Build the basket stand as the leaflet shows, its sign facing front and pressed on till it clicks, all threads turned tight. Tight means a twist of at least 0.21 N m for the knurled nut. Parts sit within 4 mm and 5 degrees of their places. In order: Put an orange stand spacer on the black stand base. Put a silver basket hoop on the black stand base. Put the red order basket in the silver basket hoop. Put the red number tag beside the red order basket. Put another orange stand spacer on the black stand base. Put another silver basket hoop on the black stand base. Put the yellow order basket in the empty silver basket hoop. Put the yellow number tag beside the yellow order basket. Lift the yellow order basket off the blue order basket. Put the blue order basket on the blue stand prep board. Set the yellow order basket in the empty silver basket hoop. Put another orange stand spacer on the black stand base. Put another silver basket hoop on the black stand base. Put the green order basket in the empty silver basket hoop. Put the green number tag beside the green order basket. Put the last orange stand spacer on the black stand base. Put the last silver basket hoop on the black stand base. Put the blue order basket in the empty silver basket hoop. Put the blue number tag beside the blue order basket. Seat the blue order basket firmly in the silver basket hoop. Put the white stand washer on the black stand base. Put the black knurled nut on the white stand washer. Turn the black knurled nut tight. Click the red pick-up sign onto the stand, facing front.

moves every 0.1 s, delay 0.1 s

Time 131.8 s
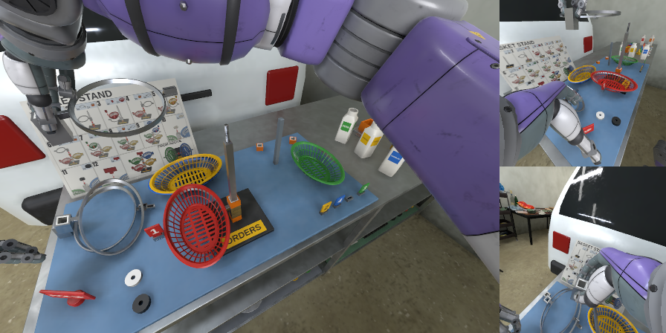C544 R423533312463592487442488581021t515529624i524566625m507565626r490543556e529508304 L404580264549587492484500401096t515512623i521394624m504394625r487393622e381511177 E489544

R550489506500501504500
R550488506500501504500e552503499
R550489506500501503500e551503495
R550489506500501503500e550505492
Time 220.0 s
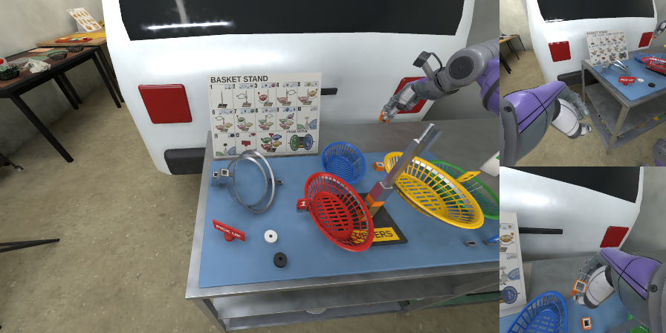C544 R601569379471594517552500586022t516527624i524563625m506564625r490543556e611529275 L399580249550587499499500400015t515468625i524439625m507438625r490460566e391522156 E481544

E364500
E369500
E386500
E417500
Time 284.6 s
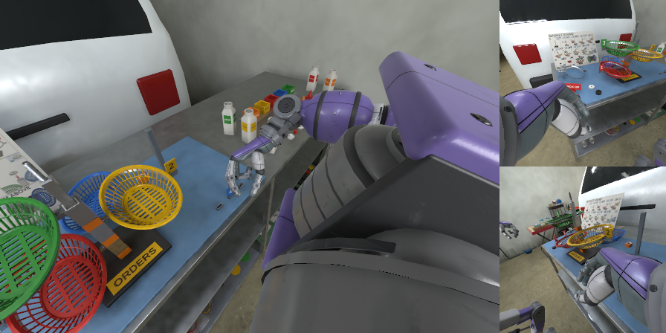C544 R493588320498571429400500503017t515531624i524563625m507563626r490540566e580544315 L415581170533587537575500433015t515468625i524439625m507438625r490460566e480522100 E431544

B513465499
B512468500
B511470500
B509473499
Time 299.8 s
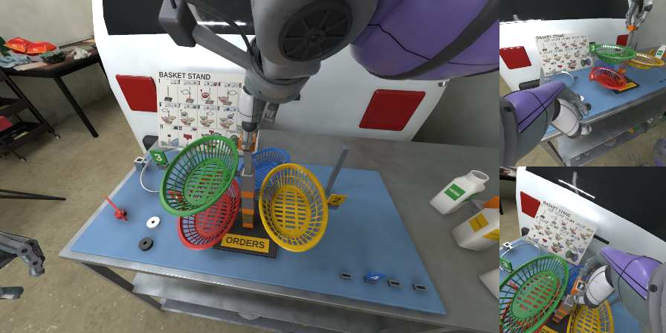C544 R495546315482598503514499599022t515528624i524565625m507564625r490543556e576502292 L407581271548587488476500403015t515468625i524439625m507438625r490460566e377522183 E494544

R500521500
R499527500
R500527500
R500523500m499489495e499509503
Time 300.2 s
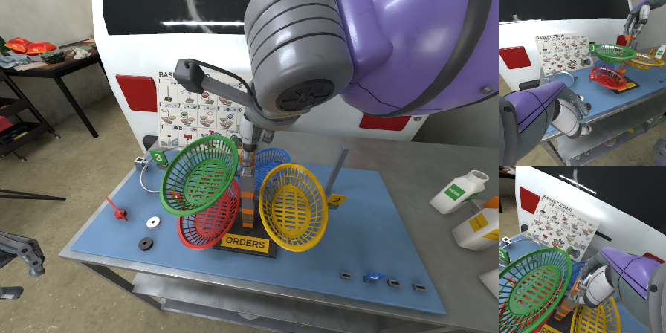C544 R495556315482598503514499599022t515528624i524565625m507564625r490543556e576507294 L407581271548587488476500403015t515468625i524439625m507438625r490460566e377522183 E494544

R500516500
R500509500
hold
hold
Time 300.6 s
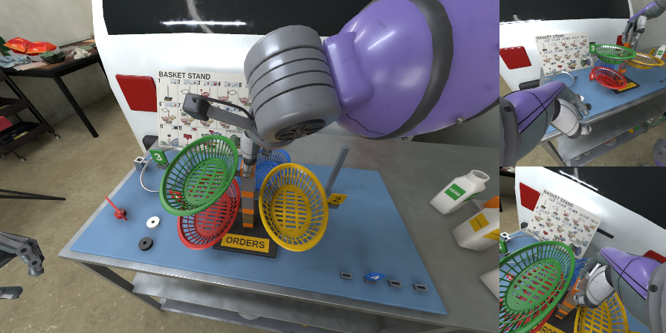C544 R495562315482598503514499599022t515527624i524564625m506564625r490543556e576510295 L407581271548587488476500403015t515468625i524439625m507438625r490460566e377522183 E494544

R500501500
hold
Rt500515496i499493498m500492497
Rt500505499i500498499m500497499
Rt500499500i500501500m500501500
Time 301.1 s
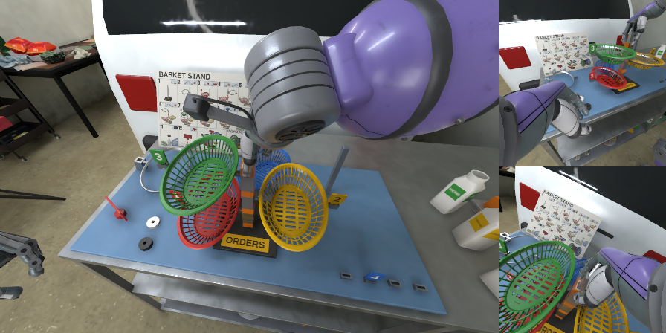C544 R495562315482598503514499599022t515527624i524564625m506564625r490543556e576510295 L407581271548587488476500403015t515468625i524439625m507438625r490460566e377522183 E494544

Rt500499500i500501500m500501500
Rt500498500i500502500m500502500
Rt500498500i500503500m500502500
Rt500495500i500506500m500507500r500499502
Rm500506500r500499505
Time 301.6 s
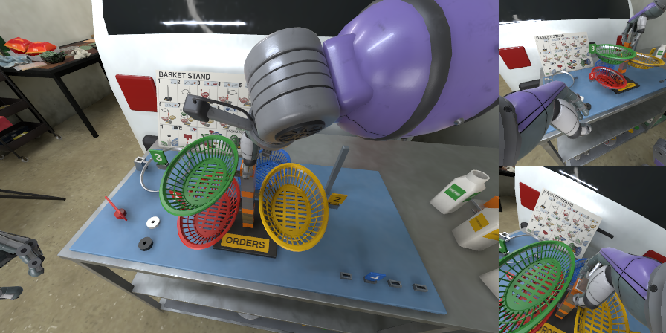C544 R495562315482598503514499599027t515525624i524567625m506566625r490543556e576510295 L407581271548587488476500403015t515468625i524439625m507438625r490460566e377522183 E494544

Rt500498500r500497506
Rr500498506
Rr500499505
Rr500500504
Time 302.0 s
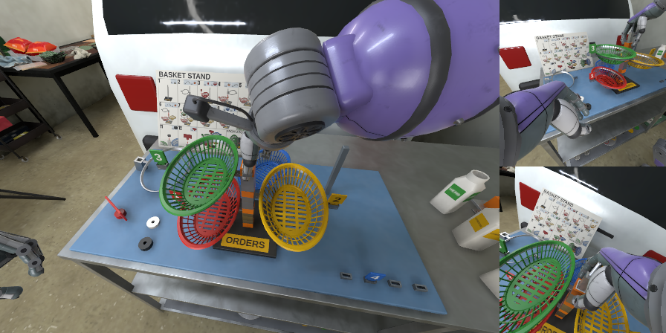C544 R495562315482598503514499599036t515521624i524572625m507572625r490540562e576510295 L407581271548587488476500403015t515468625i524439625m507438625r490460566e377522183 E494544

hold
hold
R500492500 L500501511500500502500t500505500i500495500m500495500
R500484500 L499503524501500505500t500510500i500489500m500490500
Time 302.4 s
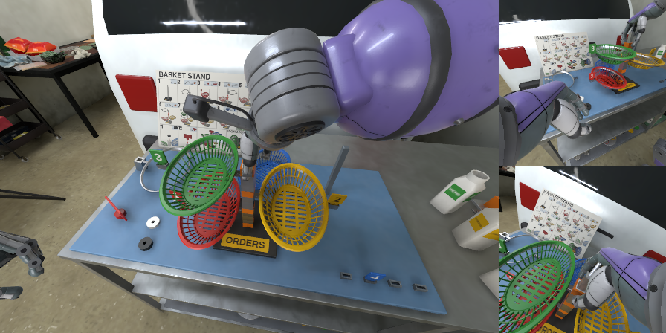C544 R495562315482598503514499599036t515521624i524572625m507572625r490540566e575510295 L407581271548587488476500403015t515468625i524439625m507438625r490460566e377522183 E494544

R502477500 L498504538502499508500t500515500i500484500m500485500
R505473499499500500500 L498505548502499509500t500512500i500487500m500488500
R514476498497499501500 L498506552502499510500
R524484497496497501500 L498506552502499511500
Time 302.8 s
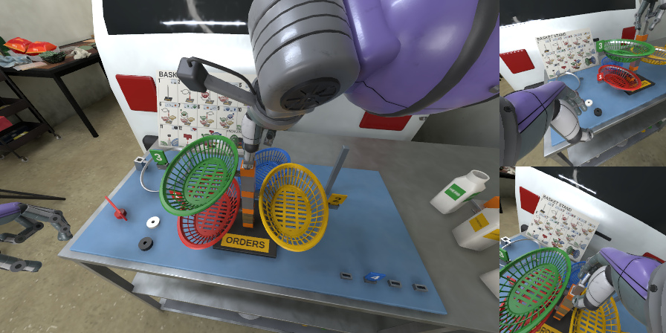C544 R496553315482598503514500599036t515522624i524572625m507572625r490540566e577506293 L406583286539591490476499403042t515481625i524424625m507425625r490460566e372524197 E494544

R536492496494496501500e539505477 L498505553502499511500
R544499494492495501500e546511470 L498505553503499511500
R550504493491494501500e549516463 L498505553503499511500
R552506493491493502500 L498506553503499511500
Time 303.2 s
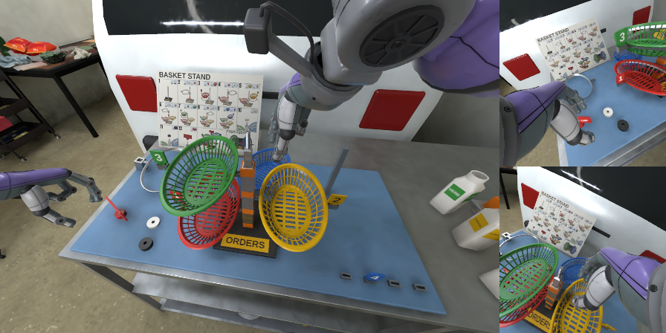C544 R510549313481598493509508599036t515522624i524572625m507572625r490540566e593508283 L404586309525596492477498403048t515484625i524422625m507422625r490460566e369531218 E494544

R551508492492493502500 L497506552503499511500e509511549
R550511490494493503500 L497506553502499512500e512507548
R547514488496492504500 L497505552503498512500
R546518486497491505500 L497505552503499511500
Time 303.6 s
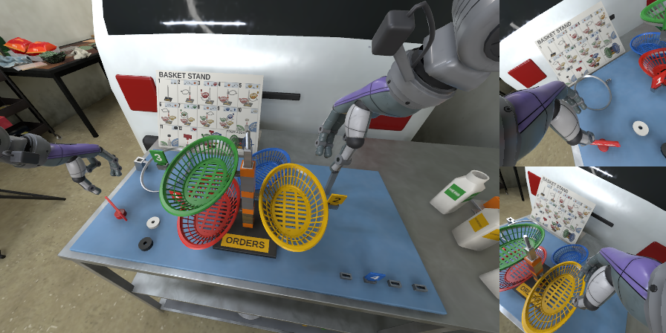C544 R533552308478596480497520598036t515522624i524572625m507572625r490540566e612518263 L403588333510599495479498402048t515484625i524422625m507422625r490460566e373536240 E494544

R544521484499491507500 L497506553503499511500
R542524482502490509500 L497506552502499511500
R540528480504489510500 L497506552502499512500
R539531479505489511500 L497508550503499511500
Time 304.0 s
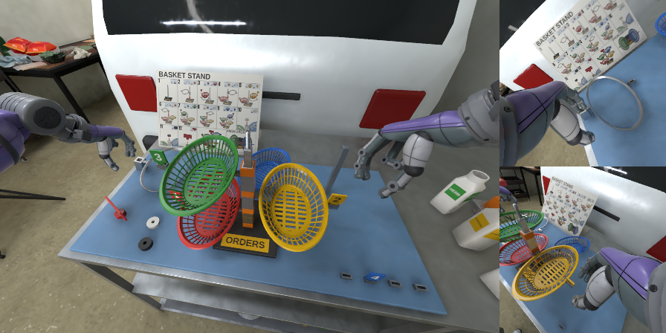C544 R551561301471593476481520596036t515522624i524572625m506572625r490540566e621528236 L402591355495600498480497402048t515484625i524422625m507422625r490460566e384539260 E494544

R539533478506488512500 L497515537503499508500
R536532478507488511500 L497520520502500505500
R530527481506491509500e492518466 L497516508501500503500e509506506
R520519487504493506500 Le502499501
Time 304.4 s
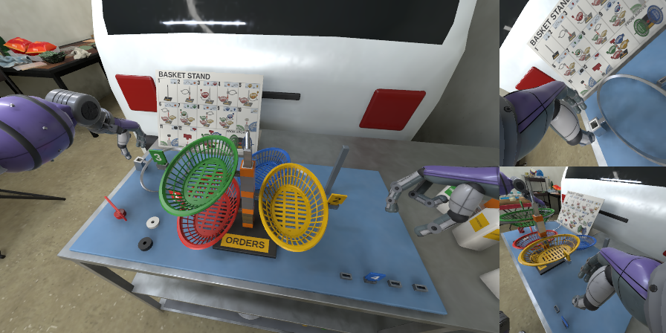C544 R567575291459588478463506593036t515522624i524572625m506572625r490540566e620533209 L400597371484599501481498402048t515484625i524422625m507422625r490460566e397542274 E494544

R511511494503496504500
hold
hold
L499500500
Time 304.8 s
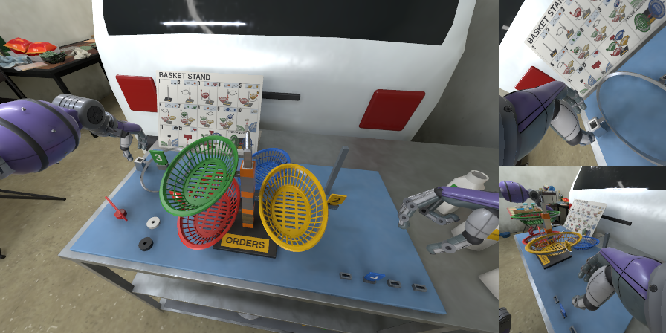C544 R573580288454586479457499590036t515522624i524572625m506572625r490540566e618538204 L400599372483598501482498402048t515484625i524422625m507422625r490460566e397542275 E494544

R500500499
L499504500
L499509500501499500500
L499515500
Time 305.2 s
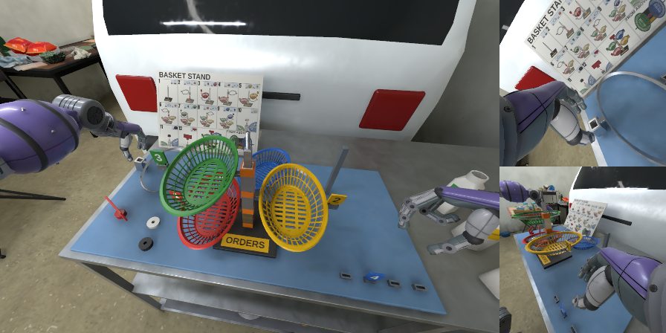C544 R573580288454587479457499590036t515522624i524572625m506572625r490540566e618538204 L400599372483598501482498402048t515484625i524422625m507422625r490460566e397543275 E494544

L499519499501499501500
L499518499
L499515500
L499510500
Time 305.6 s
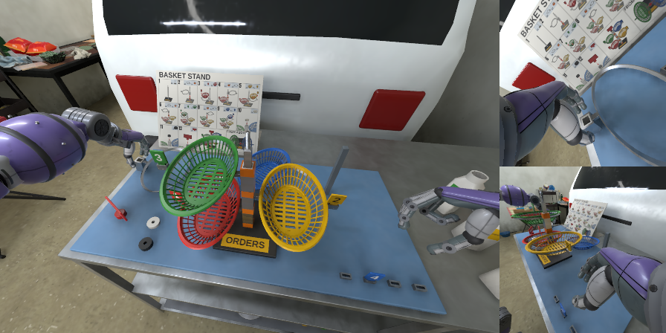C544 R573580288454587479457499590036t515522624i524572625m506572625r490540566e618538204 L399606372482598502483499401048t515484625i524422625m507422625r490460566e398546274 E494544

L499507500
hold
hold
hold
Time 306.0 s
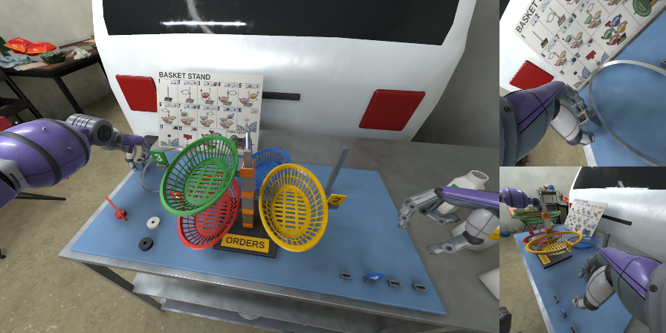C544 R573580288454587479457499590036t515522624i524572625m506572625r490540566e618538204 L399610372482598502483499401048t515484625i524422625m507422625r490460566e399548275 E494544

Lt500493500i500505500m500505500
hold
Li500505500m500505500
Lt500494500i500505500m500505500
Lt499495500i500505500m500505500
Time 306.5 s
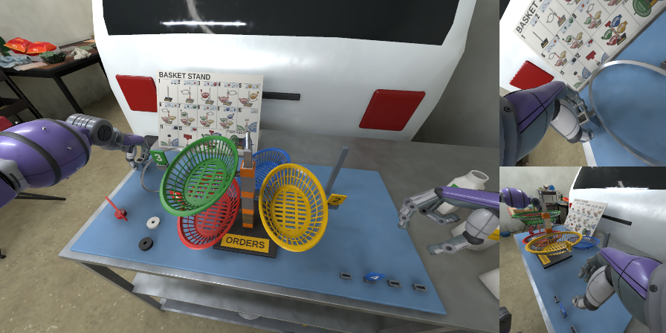C544 R573580288454587479457499590036t515522624i524572625m506572625r490540566e618538204 L399610372482598502483499401037t516478625i524426625m507427625r490460566e399548275 E494544

Lt499495500i500505500m500505500
Lt500494499i500505500m500505500
Lt500494499i500505500m500505500
Lt500499500i500505500m500501500
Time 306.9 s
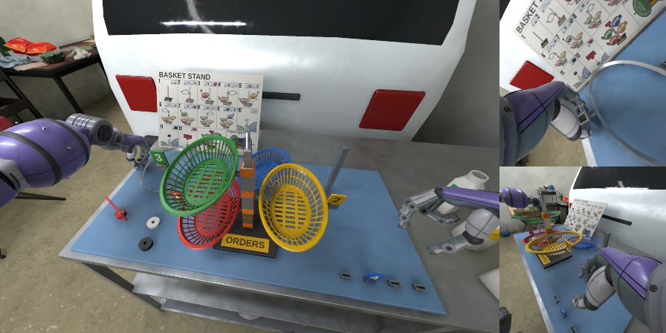C544 R573580288454587479457499590036t515522624i524572625m506572625r490540566e618538204 L399610372482598502483499401026t515473625i524432625m507432626r490460566e399548275 E494544

Lt500495499i500502500m499503499
Lt501486496i499505498m499507497r500499498
Lt502477493i499509497m499510496r500500497
L500498500t502476492i499510497m500511496
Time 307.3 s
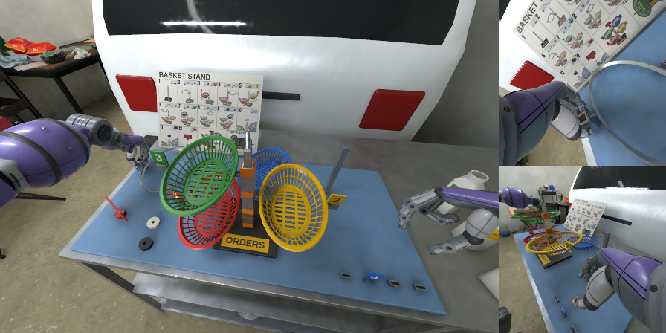C544 R573580288454587479457499590036t515522624i524572625m506572625r490540566e618538204 L399610372482598502483499401023t515471624i524434625m506434625r490460565e399548275 E494544

L500493500i499511497m500512496r500500497
L500487500r500500497
L500481500m499512495
L500476500r500500497
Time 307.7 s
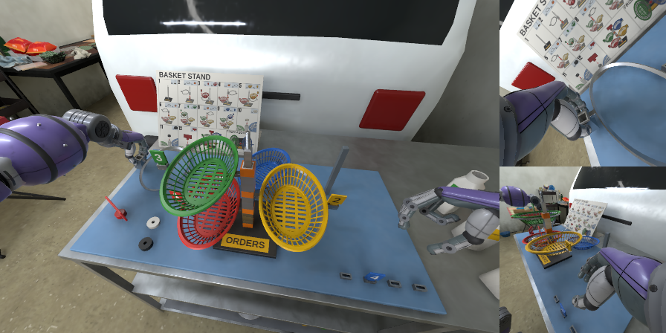C544 R573580288454587479457499590036t515522624i524572625m506572625r490540566e618538204 L399607372482598502483499401022t515470624i524434625m507434625r490460562e398547274 E494544

L500476499500500499500
L500479500
L500485500m500511496r500499498
L500490500
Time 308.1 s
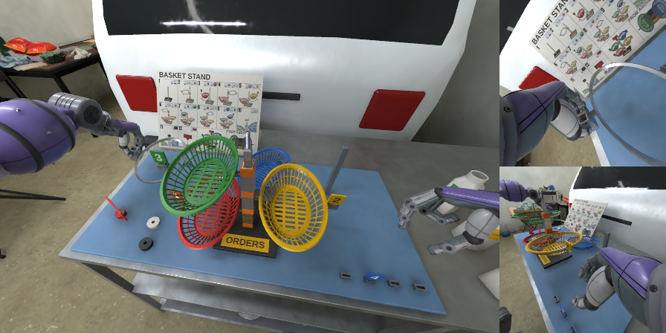C544 R573580288454587479457499590036t515522624i524572625m506572625r490540566e618538204 L399596372482598503483500401022t515471624i524434625m506434625r490460559e396543273 E494544

hold
Lr500499498
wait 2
L504489498499498499500e498491500
L508477497498497498500
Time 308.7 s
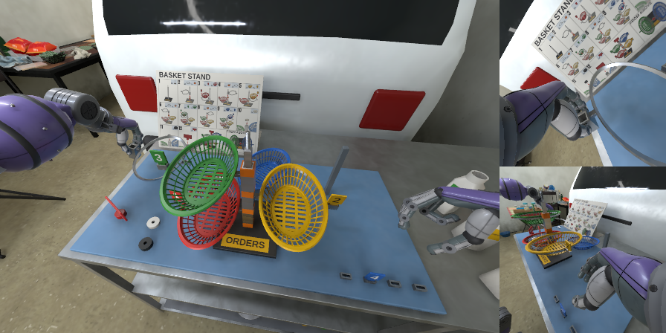C544 R573580288454587479457499590036t515522624i524572625m506572625r490540566e618538204 L399595372482598502483499401022t515471624i524434625m507434625r490458556e396542273 E494544

L511463495497495496500
L515455492496494495500
L518453490497494495500
L520455489497494496500
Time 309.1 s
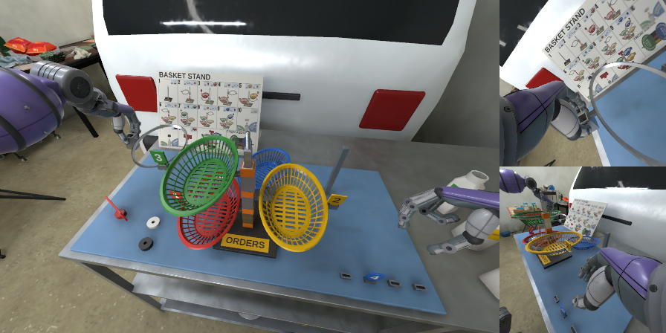C544 R573580288454587479457499590036t515522624i524572625m506572625r490540566e618538204 L404580369487599497490496401022t515471624i524434625m507434625r490458556e394534273 E494544

L524457487497494496500e499478499
L528461485498494496500
L530466482499494497500
L534467480499494497500
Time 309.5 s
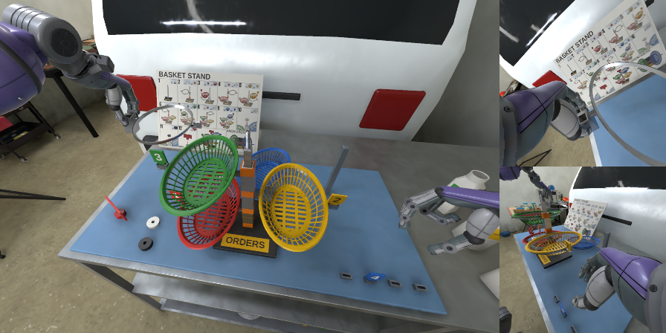C544 R573580288454587479457499590036t515522624i524572625m506572625r490540566e618538204 L414561363494600493499493400022t515471624i524434625m507434625r490458556e393526272 E494544

L537472478500494498500
L541473476501495498500
L540475476500495498500
L541475476500495498500e508483504
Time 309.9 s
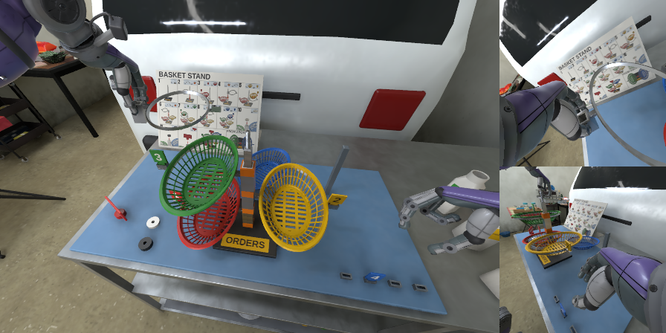C544 R573580288454587479457499590036t515522624i524572625m506572625r490540566e618538204 L428550355497600494507494400022t515471624i524434625m507434625r490458556e393520272 E494544

L542475475501495498500
L542476475501496499500
L541479475500498499500
L543480475500499498500
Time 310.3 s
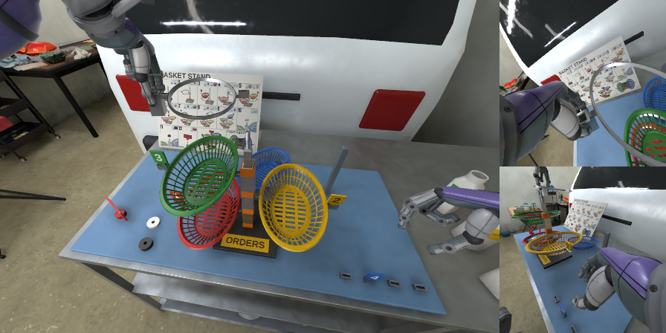C544 R573580288454587479457499590036t515522624i524572625m506572625r490540566e618538204 L448538343500600496515496401022t515471624i524434625m507434625r490458556e397514274 E494544

L543483475501502498500e517484508
L543485475501505499500
L544488474501508499500t503477492i498512497r500499500
L545490473501510498500
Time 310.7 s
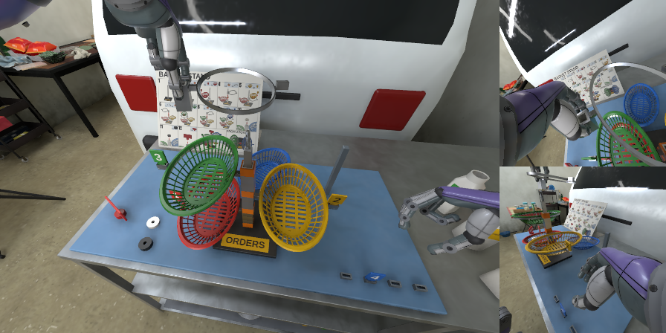C544 R573580288455587479457499590036t515522624i524572625m506572625r490540566e618538204 L467530331501600497512497401022t515471624i524434625m507434625r490458556e405507278 E494544

L546493474501512498500
L545496475501514499500
L539502478501513499500
L528507483501509498500e511499505
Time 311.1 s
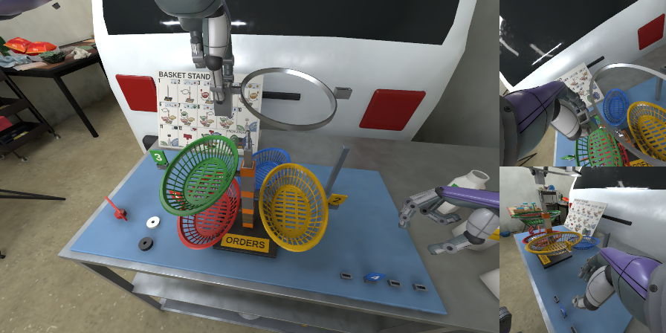C544 R573580288455587479457499590036t515522624i524572625m506572625r490540566e618538204 L487527320503600499495499400022t515471624i524434626m507434625r490457556e414504282 E494544

L515506491500505499500
hold
hold
hold
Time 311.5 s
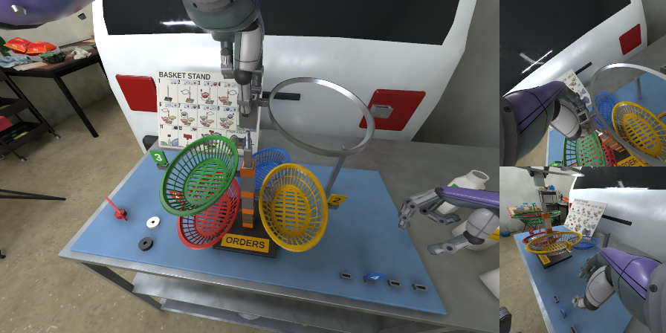C544 R573580288454587479457499590036t515522624i524572625m506572625r490540566e618538204 L495529315503600500486500401022t515471624i524434626m507434625r490457556e417504283 E494544

hold
L499505499500501498500
L498510499500502496500
L498517500
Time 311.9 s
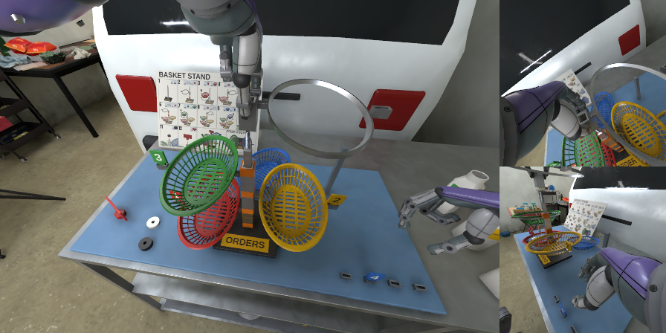C544 R573580288454587479457499590036t515522624i524572625m506572625r490540566e618538204 L494531315505600499485500401022t515471624i524434626m507434625r490457556e416505283 E494544

L499522500
L500522500
L500519500
L500517500
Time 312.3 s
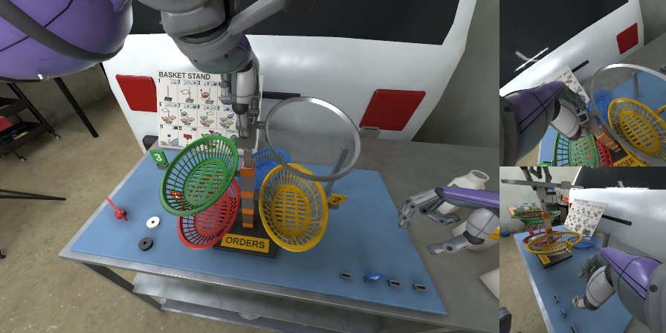C544 R573580288454587479457499590036t515522624i524572625m506572625r490540566e618538204 L494540315507600499484500401022t515471624i524434626m507434625r490457556e414511284 E494544

L500517500
L500520500
L500522500e497509501
L500518500
